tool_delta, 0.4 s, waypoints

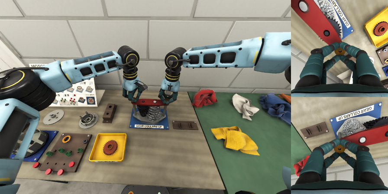R 115 375 357, 0 100 0, -95 0 31, 0, tips 20 -5 131, 19 8 130, -19 8 129, -19 -7 130. L -66 372 366, 0 100 -1, -65 0 -76, 0, tips 19 6 130, 19 -7 131, -19 -5 129, -19 7 130. Base. Head -2 45. Camera 560, 0 71 71, 100 0 0

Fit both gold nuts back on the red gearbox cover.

R501501492500499500500t499508496i500489495m500491496r500510496 L500502492500500500500t499494497i500513494m500509496r500489495 B500500500
